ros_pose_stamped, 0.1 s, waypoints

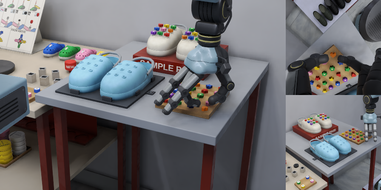R 601 -388 873, 0 0 -100, -64 77 0, 24, tips 0 -25 158, 30 125 157, 0 22 160, -30 125 157. Camera -504 -618 1386, 86 32 -40, 36 -93 1
pose: {position: {x: 0.6014, y: -0.3877, z: 0.8727}, orientation: {x: 0.342, y: -0.940, z: 0.000, w: 0.002}}
gripper: {position: 0.0241}
thumb: {thumb_x: 0.0000, thumb_y: -0.0251, thumb_z: 0.1576}
index: {index_x: 0.0303, index_y: 0.1247, index_z: 0.1568}
middle: {middle_x: 0.0000, middle_y: 0.0223, middle_z: 0.1602}
ring: {ring_x: -0.0303, ring_y: 0.1247, ring_z: 0.1568}

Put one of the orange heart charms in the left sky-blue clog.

pose: {position: {x: 0.6016, y: -0.3873, z: 0.8648}, orientation: {x: 0.342, y: -0.940, z: 0.000, w: 0.002}}
gripper: {position: 0.0233}
thumb: {thumb_x: 0.0000, thumb_y: -0.0248, thumb_z: 0.1575}
index: {index_x: 0.0303, index_y: 0.1254, index_z: 0.1570}
middle: {middle_x: 0.0000, middle_y: 0.0228, middle_z: 0.1601}
ring: {ring_x: -0.0303, ring_y: 0.1254, ring_z: 0.1570}
